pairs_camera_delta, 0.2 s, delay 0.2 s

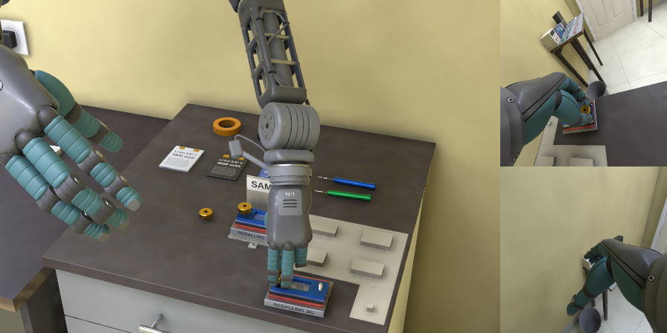R -110 2 573, 69 55 47, 25 43 -87, 96, tips 15 -12 123, 21 106 124, 4 106 125, -13 107 122. L 45 161 1068, 0 84 54, -1 -54 84, 16, tips 16 -31 125, 24 -61 125, 6 -62 125, -10 -42 56. Base. Camera 1547, -1 -85 -53

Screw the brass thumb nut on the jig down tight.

R: position x=+0 y=+0 z=+0 | L: position x=+0 y=+1 z=-1 rotation rx=+0.1 ry=+24.1 rz=+15.5 grip=-15 thumb thumb_x=-1 thumb_y=-16 thumb_z=-5 index index_x=-1 index_y=+6 index_z=-2 middle middle_x=+0 middle_y=+7 middle_z=-3 ring ring_x=+0 ring_y=-1 ring_z=-1 | base forward=+0 left=+0 turn_left=+0.0
